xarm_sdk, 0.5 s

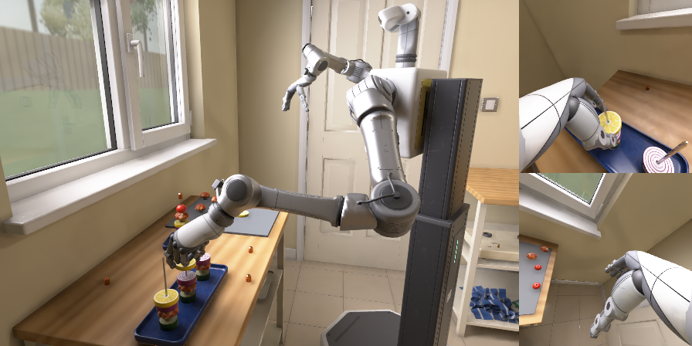R 559 -58 429, 0 0 -100, 100 0 0, 104, tips 9 -10 133, 25 112 135, 7 113 135, -11 113 131. L 249 785 119, 42 -6 -91, -13 -99 0, 32, tips 13 -15 134, 17 -78 135, 7 -49 68, -11 -46 60. Base. Camera -397 1192 536, 67 -70 -26, -73 -69 -1
right.set_servo_cartesian([559.2, -58.3, 429.5, -179.9, 0.1, 90.0])
right.set_gripper_position(850)
right.move_thumb(8.8, -10.0, 133.1)
right.move_index(24.9, 112.2, 134.9)
right.move_middle(6.5, 112.7, 135.3)
right.move_ring(-11.4, 113.1, 131.3)
left.set_servo_cartesian([249.1, 784.8, 119.3, 179.9, -25.0, -7.3])
left.set_gripper_position(261)
left.move_thumb(12.8, -15.2, 134.1)
left.move_index(16.9, -77.7, 135.4)
left.move_middle(6.8, -48.6, 67.6)
left.move_ring(-10.9, -46.4, 60.0)
base.move(0.0, 0.0, 0.0)

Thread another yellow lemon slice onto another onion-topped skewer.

right.set_servo_cartesian([559.1, -58.4, 429.5, -179.9, 0.1, 90.0])
left.set_servo_cartesian([248.4, 784.7, 91.9, 180.0, -25.0, -7.2])
left.set_gripper_position(138)
left.move_thumb(13.4, -26.9, 132.9)
left.move_index(17.3, -66.0, 133.2)
left.move_middle(6.8, -47.8, 68.2)
left.move_ring(-10.9, -46.4, 59.9)
